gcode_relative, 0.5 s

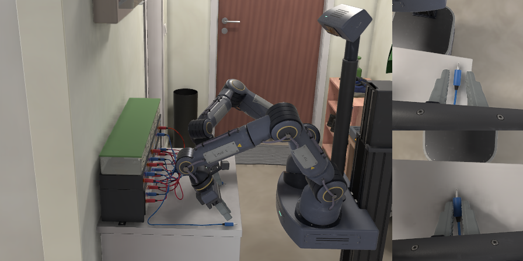R 411 16 16, -32 -4 -95, -12 99 0, 12. L 390 302 45, -57 -4 -82, -7 100 -1, 24. Base. Camera 471 1699 858, 1 -93 -36, -100 -2 1

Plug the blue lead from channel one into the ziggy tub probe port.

T1 G91 G1 X0.3 Y-1.7 Z18.2 A-0.1 B0.1 C-1.5 S0.2
